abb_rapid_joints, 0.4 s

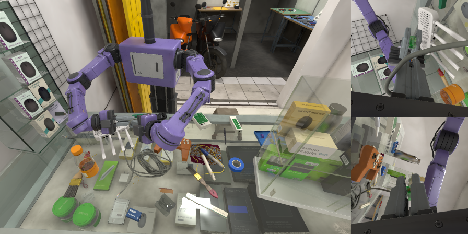R joints 76 20 100 64 6 -83 -6, 530 81 1137, -39 92 -7, -48 -14 87, 11. L joints 96 28 80 45 29 -124 17, 582 121 1174, -42 -82 -38, 49 15 -86, 4. Torso joints 816. Base. Camera 969 391 1608, -72 -19 -67, -25 97 -1
T_ROB_R: MoveAbsJ [75.8,19.8,100.1,63.7,6.1,-82.8,-6.1], vmax, fine, tool0;
T_ROB_R: g_MoveTo 10.8;
T_ROB_L: MoveAbsJ [96.2,28.0,79.9,44.6,29.3,-123.9,16.5], vmax, fine, tool0;
T_ROB_L: g_MoveTo 3.7;
Set_torso [816.1];
Set_base [0.0,0.0,0.0];

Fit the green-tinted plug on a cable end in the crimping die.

T_ROB_R: MoveAbsJ [75.9,21.2,100.0,66.6,5.3,-80.9,-6.4], vmax, fine, tool0;
T_ROB_R: g_MoveTo 0.0;
T_ROB_L: MoveAbsJ [97.1,30.4,79.8,48.9,27.6,-121.1,15.3], vmax, fine, tool0;
T_ROB_L: g_MoveTo 0.4;
Set_base [-65.5,0.0,0.1];
